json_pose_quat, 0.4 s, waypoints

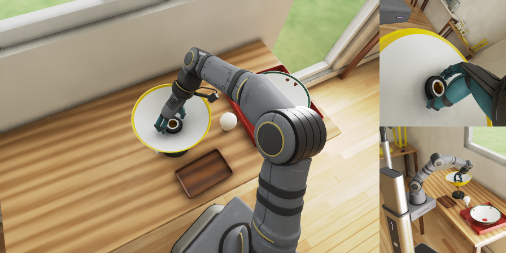R 457 -112 154, 1 0 -100, 11 99 0, 65, tips 13 1 105, 20 78 106, 6 78 105. Base. Camera 180 107 797, 32 -34 -88, -71 -70 1
{"arm": {"position": [0.457, -0.112, 0.154], "rotation": [0.005, 0.053, 0.999, 0.000], "gripper": 0.065, "thumb": [0.013, 0.001, 0.105], "index": [0.020, 0.078, 0.106], "middle": [0.006, 0.078, 0.105]}, "base": [0.000, 0.000, 0.000]}

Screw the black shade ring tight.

{"arm": {"position": [0.456, -0.112, 0.153], "rotation": [0.001, -0.321, 0.947, -0.001], "middle": [0.005, 0.079, 0.105]}}
